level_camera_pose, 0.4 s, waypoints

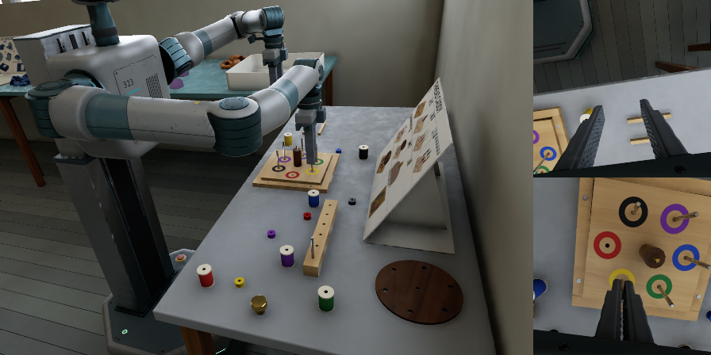R 83 519 984, 1 100 0, 33 0 94, 4. L 1 421 1337, 0 100 -1, 33 0 94, 52. Base. Camera 583, -5 50 86, 100 10 0
R521630496501600500533500594004 L500605584500600499533500594052 B500500500

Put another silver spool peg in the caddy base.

R521634496500600500533500595000 L501605584500600500533500594052
